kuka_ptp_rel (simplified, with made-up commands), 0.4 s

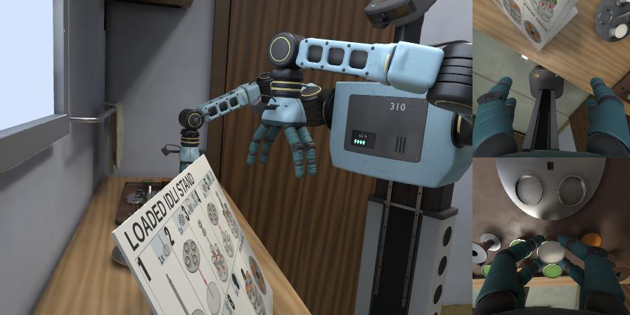R joints 61 117 -86 104 -82 66 -72, 248 -591 63, 0 0 -100, -53 -85 0, 17, tips 19 -17 130, 19 16 130, -19 17 130, -19 -15 130. L joints 104 6 -85 87 -76 97 -8, 407 -58 246, 0 0 -100, 0 -100 0, 112, tips 19 66 131, 19 -66 131, -19 -66 131, -19 66 131. Torso joints 667. Base. Camera 1002 455 386, -67 -72 -17, -74 67 7

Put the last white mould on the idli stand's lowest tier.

R: PTP_REL {A1 1.66, A2 -8.37, A3 7.14, A4 5.30, A5 -4.32, A6 7.62, A7 27.23}
R: GRIP(2.4)
L: PTP_REL {A1 0.05, A2 0.01, A3 0.03, A4 0.08, A5 0.03, A6 0.02, A7 0.08}
